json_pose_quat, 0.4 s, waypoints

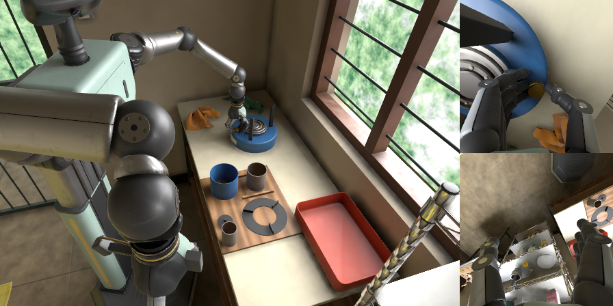R 434 -512 585, 0 0 -100, 0 100 0, 126, tips 0 -75 145, 23 74 147, 0 74 147, -23 74 147. L 435 548 88, 0 -1 -100, -90 -44 0, 28, tips 0 24 145, 23 -22 146, 0 -22 146, -23 -23 147. Base. Camera 551 -708 1089, -9 73 -68, 99 12 1
{"right": {"position": [0.434, -0.512, 0.585], "rotation": [0.001, 0.000, -1.000, 0.000], "gripper": 0.126, "thumb": [0.000, -0.075, 0.145], "index": [0.023, 0.074, 0.147], "middle": [0.000, 0.074, 0.147], "ring": [-0.023, 0.074, 0.147]}, "left": {"position": [0.435, 0.548, 0.088], "rotation": [0.002, 0.849, -0.528, 0.004], "gripper": 0.028, "thumb": [0.000, 0.024, 0.145], "index": [0.023, -0.022, 0.146], "middle": [0.000, -0.022, 0.146], "ring": [-0.023, -0.023, 0.147]}, "base": [0.000, 0.000, 0.000]}

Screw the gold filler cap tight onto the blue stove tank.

{"right": {"rotation": [0.000, 0.000, -1.000, -0.001]}, "left": {"position": [0.434, 0.550, 0.088], "rotation": [0.001, 0.850, -0.526, 0.004], "gripper": 0.022, "thumb": [0.000, 0.020, 0.145], "index": [0.023, -0.018, 0.146], "middle": [0.000, -0.017, 0.146], "ring": [-0.023, -0.018, 0.146]}}
